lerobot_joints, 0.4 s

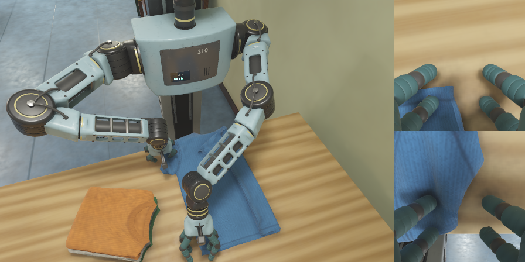R joints 101 52 -127 138 -92 68 -9, 247 -164 823, -24 0 -97, 1 -100 0, 43, tips 19 -30 132, 19 29 131, -19 29 131, -19 -30 131. L joints 83 -14 -114 48 -118 49 -19, 619 -125 827, 60 -13 -79, -20 -98 1, 43, tips 19 30 131, 19 -30 131, -19 -30 131, -19 29 131. Torso joints 660. Base. Camera 711 -173 1567, -57 19 -80, 30 95 1
{"right_j1.pos": 100.9, "right_j2.pos": 51.6, "right_j3.pos": -126.6, "right_j4.pos": 137.7, "right_j5.pos": -91.8, "right_j6.pos": 67.7, "right_j7.pos": -8.8, "right_grip.pos": 39, "right_thumb_x.pos": 18.6, "right_thumb_y.pos": -29.9, "right_thumb_z.pos": 131.5, "right_index_x.pos": 18.6, "right_index_y.pos": 29.4, "right_index_z.pos": 130.7, "right_middle_x.pos": -18.6, "right_middle_y.pos": 29.4, "right_middle_z.pos": 130.7, "right_ring_x.pos": -18.6, "right_ring_y.pos": -30.4, "right_ring_z.pos": 131.3, "left_j1.pos": 83.2, "left_j2.pos": -14.2, "left_j3.pos": -113.7, "left_j4.pos": 48.4, "left_j5.pos": -118.3, "left_j6.pos": 49.4, "left_j7.pos": -19.2, "left_grip.pos": 39, "left_thumb_x.pos": 18.7, "left_thumb_y.pos": 30.1, "left_thumb_z.pos": 131.3, "left_index_x.pos": 18.6, "left_index_y.pos": -29.5, "left_index_z.pos": 131.3, "left_middle_x.pos": -18.6, "left_middle_y.pos": -29.8, "left_middle_z.pos": 130.9, "left_ring_x.pos": -18.6, "left_ring_y.pos": 29.3, "left_ring_z.pos": 131.0, "t1.pos": 659.9, "forward.pos": 0.0, "left.pos": 0.0, "turn_left.pos": 0.0}

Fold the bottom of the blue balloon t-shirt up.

{"right_j1.pos": 100.3, "right_j2.pos": 51.3, "right_j3.pos": -126.8, "right_j4.pos": 137.2, "right_j5.pos": -92.4, "right_j6.pos": 67.3, "right_j7.pos": -8.8, "right_grip.pos": 38, "right_thumb_x.pos": 18.5, "right_thumb_y.pos": -28.8, "right_thumb_z.pos": 131.4, "right_index_x.pos": 18.6, "right_index_y.pos": 28.6, "right_index_z.pos": 131.2, "right_middle_x.pos": -18.6, "right_middle_y.pos": 28.6, "right_middle_z.pos": 131.2, "right_ring_x.pos": -18.6, "right_ring_y.pos": -29.7, "right_ring_z.pos": 130.5, "left_j1.pos": 82.7, "left_j2.pos": -14.4, "left_j3.pos": -113.9, "left_j4.pos": 47.7, "left_j5.pos": -118.4, "left_j6.pos": 49.0, "left_j7.pos": -19.3, "left_grip.pos": 39, "left_thumb_x.pos": 18.7, "left_thumb_y.pos": 28.7, "left_thumb_z.pos": 131.3, "left_index_x.pos": 18.6, "left_index_y.pos": -29.1, "left_index_z.pos": 131.3, "left_middle_x.pos": -18.6, "left_middle_y.pos": -28.8, "left_middle_z.pos": 130.8, "left_ring_x.pos": -18.6, "left_ring_y.pos": 28.9, "left_ring_z.pos": 131.0, "t1.pos": 659.9, "forward.pos": 0.2, "left.pos": 0.0, "turn_left.pos": 0.0}
